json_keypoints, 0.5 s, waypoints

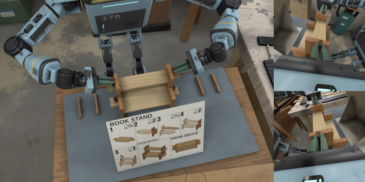R 465 -112 236, 0 91 -40, 100 0 -1, 9. L 464 198 234, 0 -92 -40, -100 0 1, 9. Base. Camera 1063 -107 1227, -46 9 -88, 20 98 0
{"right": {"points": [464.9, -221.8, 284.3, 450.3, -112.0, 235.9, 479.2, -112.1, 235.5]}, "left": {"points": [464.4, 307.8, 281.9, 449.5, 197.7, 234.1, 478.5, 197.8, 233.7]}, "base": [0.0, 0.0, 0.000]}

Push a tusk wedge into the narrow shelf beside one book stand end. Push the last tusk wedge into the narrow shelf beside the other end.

{"right": {"points": [464.8, -220.0, 252.1, 454.4, -110.8, 202.5, 474.4, -110.7, 202.5]}, "left": {"points": [463.8, 305.9, 251.6, 453.4, 196.6, 202.2, 473.4, 196.5, 202.3]}, "base": [0.0, 0.1, 0.000]}
